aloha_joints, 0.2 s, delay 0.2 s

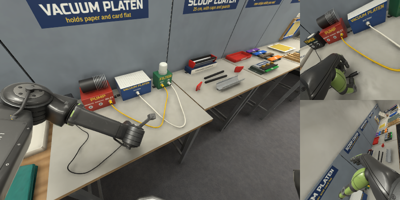R joints 111 52 -55 116 -128 92 -42, 498 -210 1430, 80 56 -19, 57 -82 -3, 96, tips 15 -12 123, 21 106 124, 4 106 125, -13 107 122, -28 104 102. L joints 91 12 -122 112 -134 84 -28, 438 33 846, 12 -17 -98, -82 -57 -1, 20, tips 17 -22 106, 17 -71 107, 6 -44 74, -10 -40 66, -22 -39 59. Torso joints 430. Base. Camera 104 -12 1403, 71 -9 -69, -13 -99 0
[1.592, 0.209, -2.133, 1.950, -2.342, 1.473, -0.489, 0.21, 0.017, -0.022, 0.106, 0.017, -0.071, 0.107, 0.006, -0.044, 0.074, -0.010, -0.040, 0.066, -0.022, -0.039, 0.059, 1.935, 0.900, -0.962, 2.021, -2.238, 1.605, -0.733, 1.00, 0.015, -0.012, 0.123, 0.021, 0.106, 0.124, 0.004, 0.106, 0.125, -0.013, 0.107, 0.122, -0.028, 0.104, 0.102, 0.430, 0.000, 0.000, 0.000]

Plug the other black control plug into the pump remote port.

[1.498, 0.204, -2.134, 1.887, -2.419, 1.469, -0.498, 0.16, 0.017, -0.025, 0.106, 0.017, -0.067, 0.107, 0.006, -0.044, 0.075, -0.010, -0.040, 0.066, -0.022, -0.039, 0.059, 1.938, 0.900, -0.962, 2.019, -2.236, 1.605, -0.734, 1.00, 0.015, -0.012, 0.123, 0.021, 0.106, 0.124, 0.004, 0.106, 0.125, -0.013, 0.107, 0.122, -0.028, 0.104, 0.102, 0.429, 0.000, 0.000, 0.000]
